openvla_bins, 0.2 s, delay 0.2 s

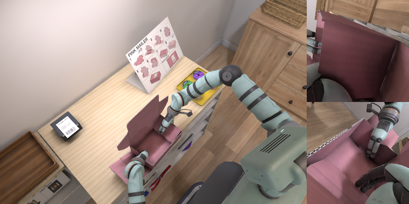R 74 148 1187, 1 54 84, -72 59 -37, 65, tips 13 0 104, 18 78 105, 4 78 105. L -73 290 1138, -36 20 91, -66 63 -40, 0, tips 13 -34 103, 17 -44 105, 4 -44 104. Base. Camera 1131, -2 -54 -84

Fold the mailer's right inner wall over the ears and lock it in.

130 127 131 128 128 128 199 128 126 128 128 126 128 128 129 127 128 128 128 128 128 128 1 128 128 128 128 128 128 128 128 128 128 128 128
